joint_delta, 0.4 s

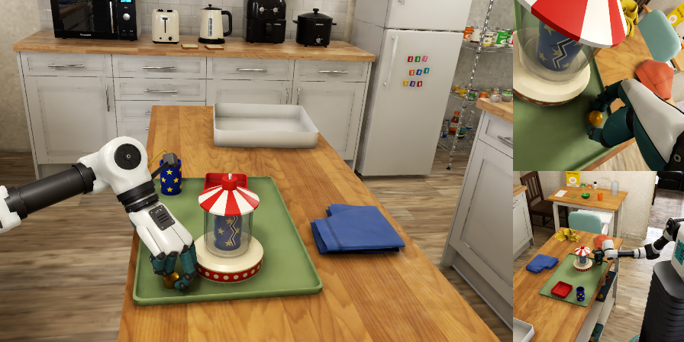R joints 2 30 96 -2 -88 73, 399 -484 28, -2 6 -100, 31 -95 -6, 32, tips 15 24 124, 23 70 125, 7 72 126, -10 43 57, -22 41 51. Torso joints 416. Base. Camera 83 -1068 535, 59 69 -41, 77 -63 6

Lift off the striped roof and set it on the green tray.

R532558591559389506505t500496500i500502501m499501500r500498508l501498505 B500500500
